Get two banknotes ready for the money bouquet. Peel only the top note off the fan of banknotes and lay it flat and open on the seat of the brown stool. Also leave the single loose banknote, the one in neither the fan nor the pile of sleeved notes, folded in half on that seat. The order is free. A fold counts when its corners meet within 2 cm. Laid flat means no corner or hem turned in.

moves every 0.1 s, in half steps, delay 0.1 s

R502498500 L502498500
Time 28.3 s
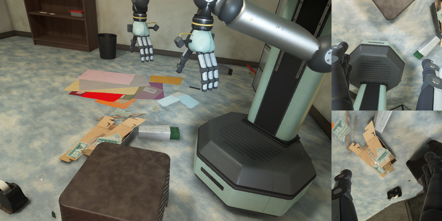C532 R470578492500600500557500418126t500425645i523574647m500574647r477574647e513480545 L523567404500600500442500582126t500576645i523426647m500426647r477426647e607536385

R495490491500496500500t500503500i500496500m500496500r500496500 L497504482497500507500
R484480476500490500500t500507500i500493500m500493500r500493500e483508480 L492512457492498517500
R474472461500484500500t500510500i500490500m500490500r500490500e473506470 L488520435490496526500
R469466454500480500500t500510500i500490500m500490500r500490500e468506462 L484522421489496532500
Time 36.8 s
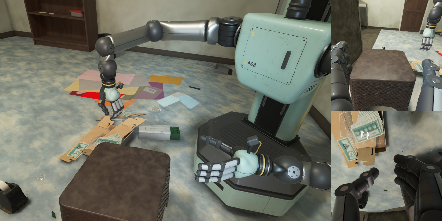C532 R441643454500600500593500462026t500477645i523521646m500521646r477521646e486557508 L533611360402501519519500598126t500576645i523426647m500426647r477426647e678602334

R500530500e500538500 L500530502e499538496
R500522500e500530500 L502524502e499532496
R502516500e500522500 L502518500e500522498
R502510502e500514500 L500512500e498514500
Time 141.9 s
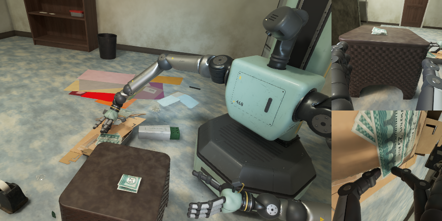C532 R417703496466572440488433427015t500482645i523600631m500515647r477602629e504600540 L533649360402501519519500598126t500576645i523426647m500426647r477426647e678640334

Rt500505500m500495500
Rt500505500m500494500
Rt500505500m500494500
Rt500505500m500494500
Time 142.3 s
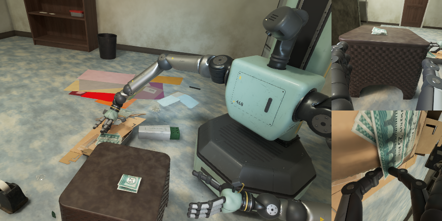C532 R417703496466572440489433427003t500488645i523600631m500508647r477602629e504600540 L533649360402501519519500598126t500576645i523426647m500426647r477426647e678640334

Rt500505500m500494499
Rt500505500m500494499
Rt500506500
Rt500503499m500495498
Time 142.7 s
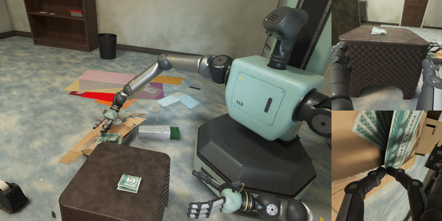C532 R417703496466572440489433427000t500491646i523600631m500507649r477602629e504600540 L533649360402501519519500598126t500576645i523426647m500426647r477426647e678640334

Rt500507497i500501499m500489495r500499501
Rt500510495i500498502m500483492r500496503
Rt500512495i500495504m500481491r500494505
Ri500493505r500494505
Ri500493505r500494505
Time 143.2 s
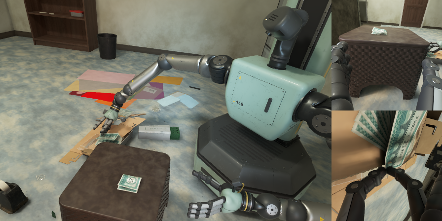C532 R417703496466572440489433427000t500491646i523595635m500506648r477597634e504600540 L533649360402501519519500598126t500576645i523426647m500426647r477426647e678640334

R500496498i500493505r500494505
R499496496i500493504r500493505
Ri500493504
R500496498i500495503
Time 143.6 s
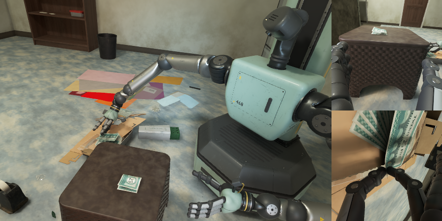C532 R417702495466572440489433427000t500491646i523587641m500506648r477590639e504600540 L533649360402501519519500598126t500576645i523426647m500426647r477426647e678640334

R500494500i500494503
hold
R502494500
R502494500i500497501
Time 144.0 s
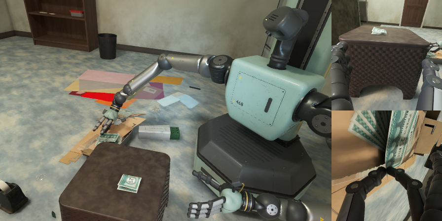C532 R417702495466572440489433427000t500491646i523581644m500506648r477586642e504599540 L533649360402501519519500598126t500576645i523426647m500426647r477426647e678640334

R500494502i500497501
R500494500
R500492500
hold
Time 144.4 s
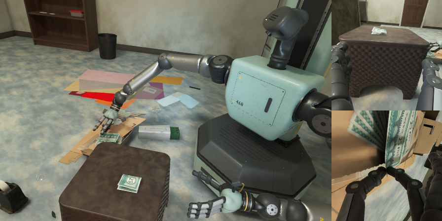C532 R417701495466572440489433427000t500491646i523578645m500506648r477586642e504599541 L533649360402501519519500598126t500576645i523426647m500426647r477426647e678640334

R501490504
R502480512
R503472518
R503470518
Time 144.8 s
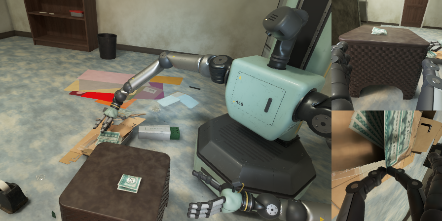C532 R418698498466572440489433427000t500491646i523578645m500506648r477586642e506597543 L533649360402501519519500598126t500576645i523426647m500426647r477426647e678640334

R502468516
R502460514
R503448510
R501432508
